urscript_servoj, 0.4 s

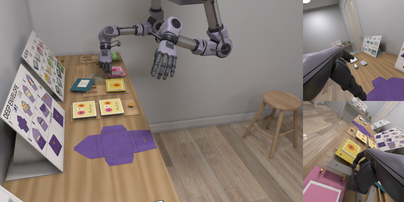R joints -13 8 106 43 -79 -71, 325 -212 40, 0 0 -100, 33 94 0, 9, tips 16 29 109, 22 62 110, 5 43 67, -12 41 60, -27 39 54. L joints -27 6 138 -43 -74 78, 329 401 300, 45 18 -87, -30 -89 -34, 96, tips 15 12 123, 26 -105 124, 5 -106 125, -16 -106 122, -40 -102 103. Torso joints 683. Base. Camera 777 1281 752, -38 -77 -50, -90 43 3
servoj([-0.2329, 0.1445, 1.8509, 0.7471, -1.3828, -1.2394]) # right
rq_move(231) # right
set_thumb([0.016, 0.029, 0.109]) # right
set_index([0.022, 0.062, 0.110]) # right
set_middle([0.005, 0.043, 0.067]) # right
set_ring([-0.012, 0.041, 0.060]) # right
set_little([-0.027, 0.039, 0.054]) # right
servoj([-0.4723, 0.1004, 2.4015, -0.7547, -1.2835, 1.3590]) # left
rq_move(0) # left
set_thumb([0.015, 0.012, 0.123]) # left
set_index([0.026, -0.105, 0.124]) # left
set_middle([0.005, -0.106, 0.125]) # left
set_ring([-0.016, -0.106, 0.122]) # left
set_little([-0.040, -0.102, 0.103]) # left
set_torso([0.683])
set_base([0.000, 0.000, 0.0000])

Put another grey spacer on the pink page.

servoj([-0.2732, 0.2045, 1.8503, 0.8140, -1.3918, -1.2240]) # right
rq_move(255) # right
set_thumb([0.016, 0.032, 0.107]) # right
set_index([0.022, 0.058, 0.108]) # right
set_little([-0.028, 0.039, 0.055]) # right
servoj([-0.4719, 0.1012, 2.4015, -0.7541, -1.2840, 1.3593]) # left
